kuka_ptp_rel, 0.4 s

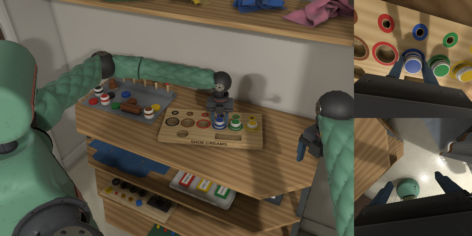R joints 70 48 -52 107 -97 115 -127, 752 -289 1079, 0 0 -100, 0 -100 0, 110. L joints 80 45 -89 90 82 -83 93, 859 266 847, 0 0 -100, 73 -69 0, 46. Torso joints 644. Camera 101 -636 1773, 41 68 -61, 84 -54 -5

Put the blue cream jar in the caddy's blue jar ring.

L: PTP_REL {A1 -0.27, A2 -0.04, A3 -0.02, A4 -0.12, A5 -0.12, A6 0.16, A7 -0.06}
L: GRIP(61.0)
